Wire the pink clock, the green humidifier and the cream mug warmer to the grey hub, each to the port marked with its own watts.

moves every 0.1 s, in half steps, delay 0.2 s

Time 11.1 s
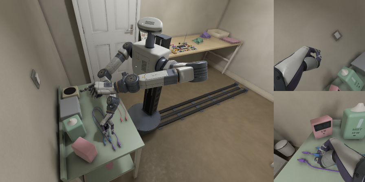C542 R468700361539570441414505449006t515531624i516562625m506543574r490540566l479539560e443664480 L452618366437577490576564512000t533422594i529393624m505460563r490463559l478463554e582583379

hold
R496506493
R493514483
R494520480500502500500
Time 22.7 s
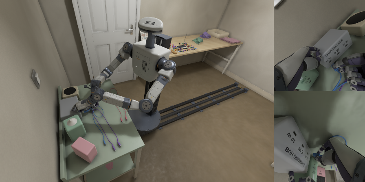C542 R416701411467516407523597509000t515539624i516557626m506545563r490542556l478542551e438688529 L412690399479598497596521516000t533422594i529386619m505460563r490463559l478463554e526666395

R496502497 Li500503501
Li500504503
Li500505503
Li500505503
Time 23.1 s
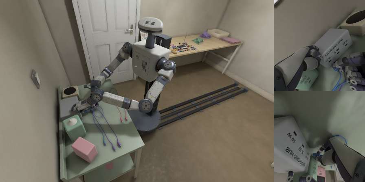C542 R416700411467516407523597509000t515539624i516557626m506545563r490542556l478542551e438688529 L412690399479598497596521516000t533422594i529385617m505460563r490463559l478463554e526666395

Li500506503
Li500506504
R495504498 L499520498i500506504
R489506497 L502526499i500507504
R484508495 L502532499
R483508493499498498500 L501536497i500508504
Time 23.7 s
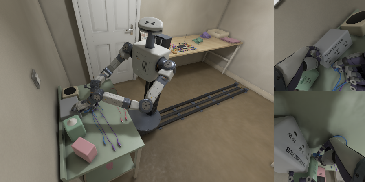C542 R415701411467516407523597509000t515539624i516557626m506545563r490542556l478542551e438688529 L412690399478598497596522516000t533422594i529386619m505460563r490463559l478463554e526666395

R488506495 L501538497i500509504
Li499511505
Li499510504
Li499511505
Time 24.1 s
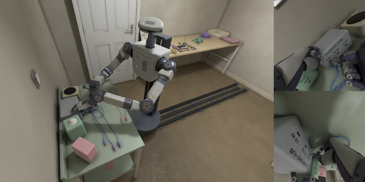C542 R413701410468516407524597508000t515539624i516557626m506545563r490542556l478542551e437687529 L412691399476597497596524516000t533422594i529384618m505460563r490463559l478463554e527667395

Li500512505
Li500513505
Li500514505
R492508497 Li499515505
hold
R494506497 Li499515505
Li499515506
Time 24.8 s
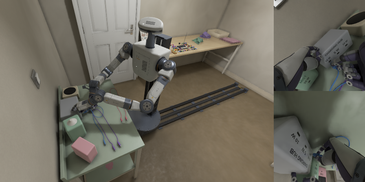C542 R413702410468516407524597508000t515539624i516557626m506545563r490542556l478542551e437687529 L412691399476597497596525516000t533422594i529385619m505460563r490463559l478463554e527667395

Li499515506
Li499516506
Li499519506
R494502497 Li499520507
R493502495
R490504494 Li498521507
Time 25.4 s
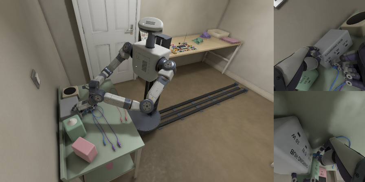C542 R413701410468516407524597508000t515539624i516557626m506545563r490542556l478542551e437687529 L412691399476597497596525516000t533422594i529386619m505460563r490463559l478463554e527667395

R487506493 Li498521506
R488504495 Li498523506
R489502497 Li498522506
Li498523506
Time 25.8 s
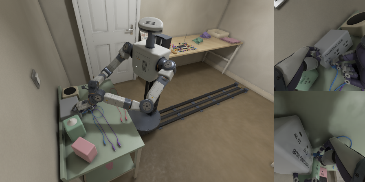C542 R412701410468516407524597509000t514539624i516557626m506545563r490542556l478542551e437687528 L412690400475597497595525516000t533422594i529387620m505460563r490463559l478463554e527667395

R491504496
Li499524506
hold
Rt504525489i505475488r500501500 Li498525506
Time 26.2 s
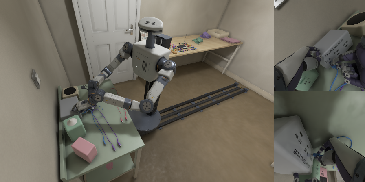C542 R411701410468516407524597509000t514539624i516557626m506545563r490542556l478542551e437687528 L412690400475597497595525516000t533422594i529388620m505460563r490463559l478463554e527667395

R491504496499502498500t506532483i507468482 Li498525506
R491504496498502496500t506533483i507467482
R488504495497502495500i507466481 L505540497i498526506
R485504492498500492500 L506540499
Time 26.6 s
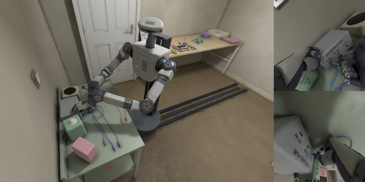C542 R411701410468516407525597508000t514540624i516557626m506545563r490543556l478542551e437687528 L412690400475597497595525517000t533422594i529388621m505460563r490463559l478463554e527667395

R484504490499500494500 L506540499i498527506
R482502491500502496500 L508538498
R479502491498502496500 L509538500i498528506
R478500489 L509538500i498529506
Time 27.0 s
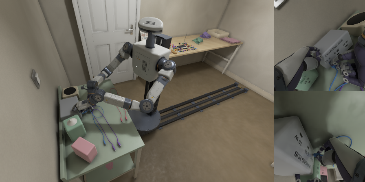C542 R411702409469516406529595507000t513540624i516557626m506545563r490543556l478542551e437687528 L412690400476597497595525517000t533422594i529387620m505460563r490463559l478463554e527667395

R477498490 L509538500i498530507
R476498488 L509538500i499531507
R476498488 Li499532507
Li499533507
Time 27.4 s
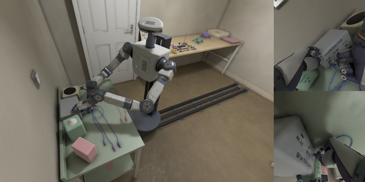C542 R410702409469516406531595507000t511542623i516558626m506545563r490543556l478542551e436686527 L413691400476597497596524517000t533422594i528385619m505460563r490463559l478463554e528668395

Li498534507
Li498535507
Li498536507
R479498491
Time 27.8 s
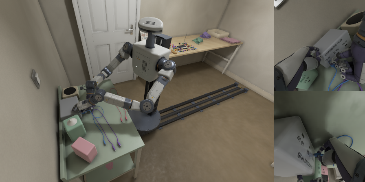C542 R410702409469517406531595507000t510542623i516558626m506545563r490543556l478542551e436686527 L413691400476597497596524517000t533422594i528385619m505460563r490463559l478463554e528668395

R477496490 L509536500i498536507
Li499537507
R477496490
hold
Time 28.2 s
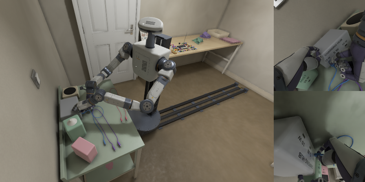C542 R409702408469517406531595507000t510543622i516559626m506545563r490543556l478542551e436686527 L413691400476597497596524517000t533422594i529385619m505460563r490463559l478463554e528668395

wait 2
R488498495 L506538499
R495500498 L504538498
R498500501 L501538497e491490500
R501502502t508530484 L501538497
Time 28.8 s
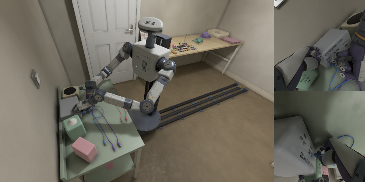C542 R409702409469516406531595506000t511543623i516559626m506545563r490543556l478542551e436686527 L413691400476597497595524517000t533422594i530386620m505460563r490463559l478463554e527668395

R501502502 Li497535506
hold
Li496533505
hold
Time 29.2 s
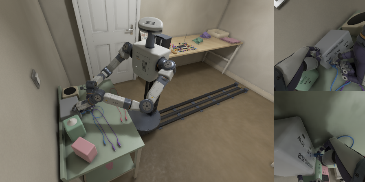C542 R409702409468516407530595506000t511542623i516558626m506545562r490543556l478542551e437686528 L412690399475597497595525517000t533422594i530390621m505460563r490463559l478463554e527666394

Rt505524489i504473487 L509536500
R499498503t501508497i501490497 L512510496i496532505
R499496503t500499500i500501500 L514478493
R503494510t500497500i499503500 L520440487500500491500
R507492517t501495500i500504500 L529414482497500499500i496524501
R510490524t502492501i499504499m500499505r500500503l501498502 L532398479497500508500i500493500
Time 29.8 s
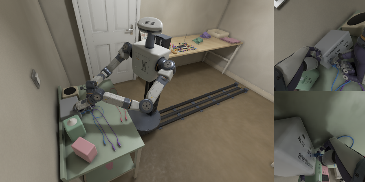C542 R409702409468516407530595506000t511540623i516561627m506545562r490543556l478542551e436686528 L413686398479598497596521517000t533422594i528411626m505460563r490463559l478463554e527663392

R514484531t503493501i499502498m500499504r500499504l501497504 L534400475498502513500i501481498
R519472537i499499498m500499508r500498507l500499504 L539406471498502517500t500498499i502479497
R526460536502498504500i500498499l500499503 L543410466497500520500i501485497
R538458521503490514500t501499500i500498500m500501504r500501503 L548414462497500520500i501489497e550482467
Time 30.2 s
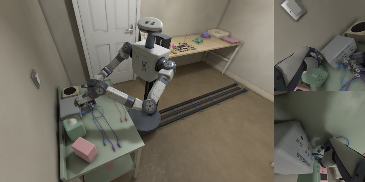C542 R411699415468516407530595506006t514533624i515565625m506544566r490542560l479540554e436686534 L420666393472596496595528516000t533423594i527404625m505460563r490463559l478463554e533658386

R547464500505482522500m500500502r500500502l500500502 L551418460495500521500e553482468
R552474491508478528500m500500502r500500502l501500502 L554420456495500521500
R549480490507478530500m500500502 L556424455498500522500
R547484491506476529500m500500502r500499501l500500502 L557426454498502522500
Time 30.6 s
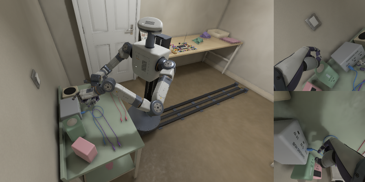C542 R420690418475515404518598511007t515532624i516564625m506543572r490541564l478539557e434684535 L430647385457590493589543515000t533422595i529391622m505460563r490463559l478463554e544655379

R545488492506476529500r500499501l500500502 L559428453497502520500
R543492491506476529500 L560430451498500517500
R541496492507476530500 L560434451498500517500
R541496492507476530500 L558440452497500515500
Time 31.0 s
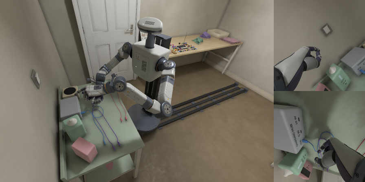C542 R431687416488516402494598516006t515532624i516563625m506543574r490540566l478539559e432682533 L441631375444583491581556513000t533422595i529390621m505460563r490463559l478463554e556653375

R541498492506478529500 L551450460498500510500
R539498493506478529500 L530470475498500505500
R537500494508476528500
R537500494508476528500
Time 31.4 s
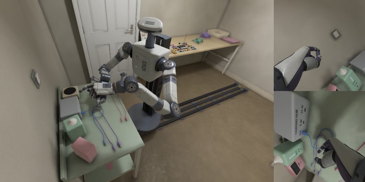C542 R440686414501519402470594518006t515532624i516563625m506543574r490540566l478539560e431681530 L453619366437577490576564512000t533422594i529390621m505460563r490463559l478463554e565650372

R537500492506478529500 L498502501
R538502491507478530500
R538502491507476530500
R537504492506476529500
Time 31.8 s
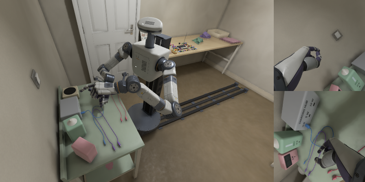C542 R449687413513526404448584516006t515532624i516563625m506543574r490540566l478539560e429679526 L453618365436577489576564512000t533422594i529390621m505460563r490463559l478463554e565650372

R537504492506476529500
R539504493506476529500
R537504492506478529500
R537506492509478529500e490480469
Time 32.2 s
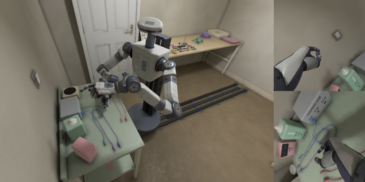C542 R457688411523534409429570508006t515532624i516563625m506543574r490540566l478539560e429677521 L453618365437577489576564512000t533422594i529390621m505460563r490463559l478463554e565650372

R538506491509478529500e474450459
R540508490506476529500e463426451
R538508491506476529500e467416445
R541510492508476528500e477416440
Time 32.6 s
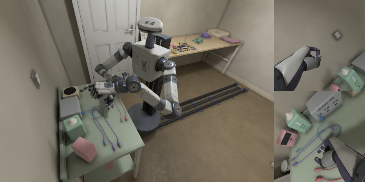C542 R465689410529545415415552499006t515532624i516563625m506543574r490540566l478539560e424667513 L453618365437577489576564512000t533422594i529390621m505460563r490463559l478463554e565650372

R543510491508478528500e488418434
R543514491506478529500e501426432
R543514491507476530500e509432432
R545516492509476529500e520440431
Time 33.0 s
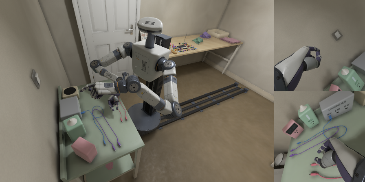C542 R474692408532555423407534485006t515532624i516563625m506543574r490540566l478539560e421651499 L453618365437577489576564512000t533422594i529390621m505460563r490463559l478463554e565650372

R549520490509478529500e530448428
R553524490506478529500e539454428
R555528489507478526500e545464431
R549530490505486518500e543482444
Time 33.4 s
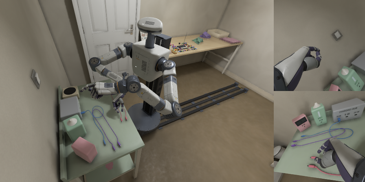C542 R484696406531566431405514471006t515532624i516563625m506543574r490540566l478539560e427639484 L453618365437577489576564512000t533422594i529390621m505460563r490463559l478463554e565650373

R539528493502494508500e539496457
R521516498501498502500
R506504499
hold
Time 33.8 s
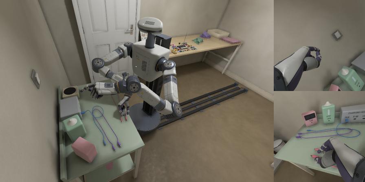C542 R494702405530570436407505463006t515532624i516563625m506543574r490540566l478539560e434637475 L453618365437577489576564512000t533422594i529390621m505460563r490463559l478463554e565650373

hold
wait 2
R503498501
R504496503
hold
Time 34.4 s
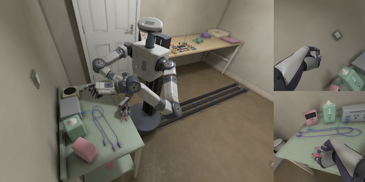C542 R494702405530571436407505463006t515532624i516563625m506543574r490540566l478539560e435637475 L453618365436577489576564512000t533422594i529390621m505460563r490463559l478463554e565650373

hold
R502500499
hold
hold
R496506493
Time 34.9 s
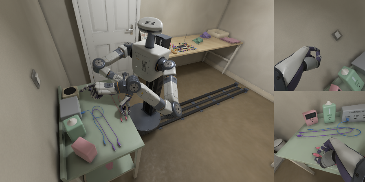C542 R495702405530571436407505463006t515532624i516563625m506543574r490540566l478539560e435637475 L453618365437577489576564512000t533422594i529390621m505460563r490463559l478463554e565650373

R492514484
R492520484e507494492
R494520489e508488489
R497518495e510488488
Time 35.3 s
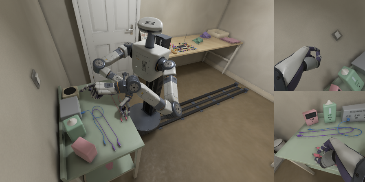C542 R494704403530571436407505463006t515532624i516563625m506543574r490540566l478539560e435637474 L453618365437577489576564512000t533422594i529390621m505460563r490463559l478463554e565650373

R499516498e508488489
hold
hold
R500500500
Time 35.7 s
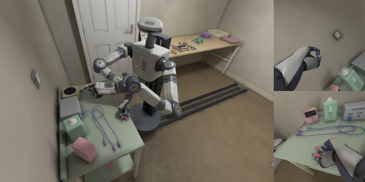C542 R493708402530571436407505462006t515532624i516563625m506543574r490540566l478539560e437635472 L453618365437577489576564512000t533422594i529390621m505460563r490463559l478463554e565650372

hold
Rt500501500
Rt500503500i500497500 L500500500
R500500500500498500500
Rt500503500i500496500
Rt500503500i500496500
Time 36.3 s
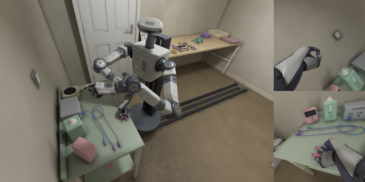C542 R493708402530571436407505462004t515533624i516562625m506543574r490540566l478539560e437635472 L453618365437577489576564512000t533422594i529390621m505460563r490463559l478463554e565650372

Rt500503500i500496500
Rt500503500i500496500
Rt500501500i500499500
Rt501508497i502491497m500500499r500501498l500500499
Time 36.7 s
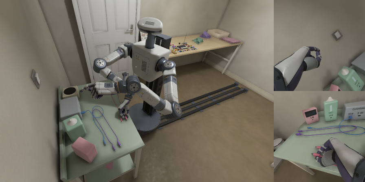C542 R493708402531571436408505462000t515536624i516558626m506543574r490540566l478539560e437635472 L453618365437577489576564512000t533422594i529390621m505460563r490463559l478463554e565650372

Rt502516494i503484493m500500497r500500497l501500497
Rt502520492i503481491r500500497
Rm500500497r500500497l501501497
Ri503481492m500500497r500500497
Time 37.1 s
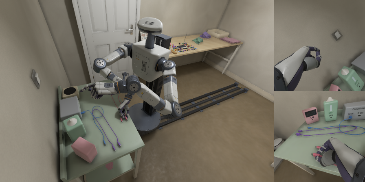C542 R493708402531571436408505462000t515538624i516556625m506543572r490540564l479539558e437635472 L453618365437577489576564512000t533422594i529390621m505460563r490463559l478463554e565650372

Rm500500497r500500497l500500498
Rm500500497r500500497l500500498
hold
R496482502m500500497r500501497l500501498 L492500506502502499500
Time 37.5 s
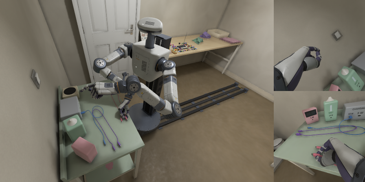C542 R493708402531571436408505462000t515538624i516556625m507544569r490540560l479540555e437635472 L453618365437577489576564512000t533422594i529390621m505460563r490463559l478463554e565650372

R493456504500502500500 L479502516501504497500
R480440508497508490500m500500497l500501498 L466504525500504496500
R466438513493516479500 L458508531500506496500
R456444516492522472500m500501498r500501499l500501499 L450512538499508494500
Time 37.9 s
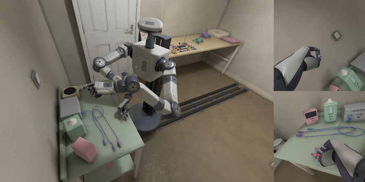C542 R492702402530570436407506463000t515538624i516556625m507544565r490541557l478541552e434630474 L450619368437577491577563511000t533422594i529390621m505460563r490463559l478463554e561650373

R455456517492524472500 L446520539498510492500
R453466518491524471500 L446526539499512489500
R453474518491524471500t503519492r499501499 L448532539499512489500
R453478518491524471500e468504551 L450536538499512489500
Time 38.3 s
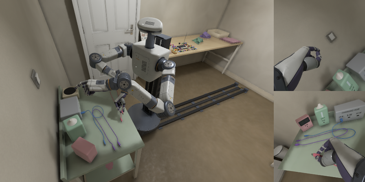C542 R483690406532560427405522477000t515538624i516556625m507545563r490542556l478542551e425629485 L440622376441581494580559506000t533422594i529390621m505460563r490463559l478463554e551649374

R455482517491522471500 L451540537499512489500
R455486517491522471500 L454542533499514489500
R456488519491524471500 L456546532499514489500
R455490517491524471500 L458550531499514489500
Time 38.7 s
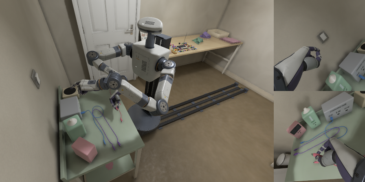C542 R473686409531549418410542491000t515538623i516556625m507545563r490542556l478542551e418631497 L429630384448585499585552498000t533422594i529390621m505460563r490463559l478463554e542649378

R456492516491524471500 L459552530499514489500
R458496515492524472500 L460554528499514489500
R458496515492522472500 L462556527499514489500
R458498515491522471500 L464558526501514488500
